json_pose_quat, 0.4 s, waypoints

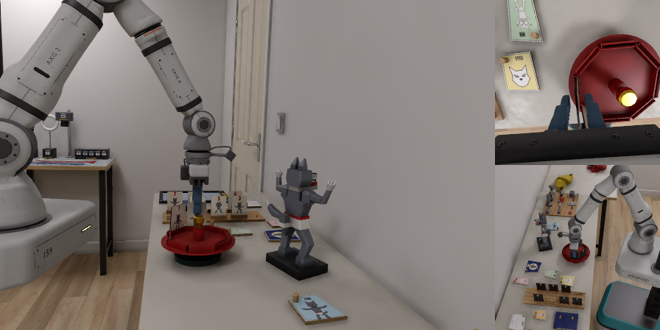R 423 214 109, 0 0 -100, 26 -96 0, 22. Camera 579 -691 351, -3 99 -13, 100 3 5
{"arm": {"position": [0.423, 0.214, 0.109], "rotation": [0.000, -0.991, -0.133, 0.000], "gripper": 0.022}}

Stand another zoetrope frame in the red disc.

{"arm": {"position": [0.426, 0.223, 0.147]}}
